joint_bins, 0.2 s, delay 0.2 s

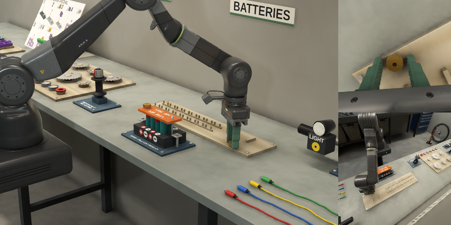R joints 24 63 59 0 58 1, 614 -325 26, 0 0 -100, 43 91 0, 38. Torso joints 503. Camera -532 -1463 693, 58 74 -34, 79 -62 1

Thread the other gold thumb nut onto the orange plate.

128 128 128 128 128 128 22 128
